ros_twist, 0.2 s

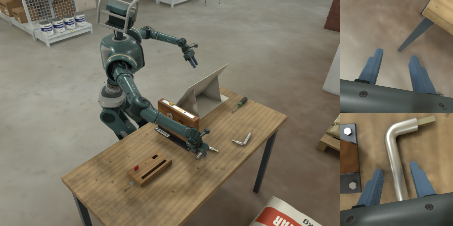R 489 -529 19, 28 34 -90, 80 -60 2, 44. L 541 378 88, 52 -24 -82, -41 -91 0, 43. Base. Camera 293 -1632 1131, 2 80 -60, 100 -2 0

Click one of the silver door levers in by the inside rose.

right_twist: {linear: {x: 0.000, y: 0.000, z: 0.000}, angular: {x: 0.00, y: 0.00, z: 0.00}}
right_gripper: {position: 0.004}
left_twist: {linear: {x: 0.000, y: 0.000, z: 0.000}, angular: {x: 0.00, y: 0.00, z: 0.00}}
left_gripper: {position: 0.043}
cmd_vel: {linear: {x: 0.000, y: 0.000}, angular: {z: 0.00}}
